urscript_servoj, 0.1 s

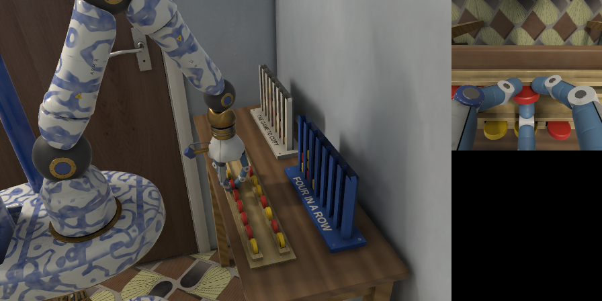R joints -8 23 7 128 -6 29 -41, 406 83 792, 1 0 -100, 50 87 0, 14, tips 0 -14 147, 13 8 147, -14 8 147. Torso joints 451. Base. Camera 287 -728 1425, 12 83 -54, 98 -20 -9
servoj([-0.1331, 0.3966, 0.1182, 2.2379, -0.1061, 0.5011, -0.7151])
rq_move(230)
set_thumb([0.000, -0.014, 0.147])
set_index([0.013, 0.008, 0.147])
set_middle([-0.014, 0.008, 0.147])
set_torso([0.451])
set_base([0.000, 0.000, 0.0000])

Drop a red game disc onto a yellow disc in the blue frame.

rq_move(255)
set_thumb([0.000, -0.009, 0.144])
set_index([0.007, 0.004, 0.142])
set_middle([-0.005, 0.003, 0.142])
set_base([0.000, 0.000, 0.0001])
